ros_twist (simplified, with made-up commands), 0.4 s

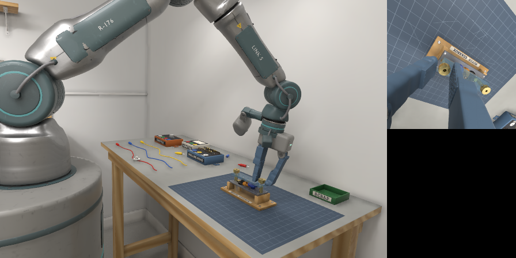R 591 -120 78, -7 17 -98, -33 93 18, 25. Base. Camera 35 -644 344, 52 84 -17, 85 -52 4

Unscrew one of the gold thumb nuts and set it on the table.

twist: {linear: {x: 0.023, y: -0.006, z: 0.000}, angular: {x: -0.01, y: 0.02, z: -2.23}}
gripper: {position: 0.025}
cmd_vel: {linear: {x: 0.000, y: 0.000}, angular: {z: 0.000}}
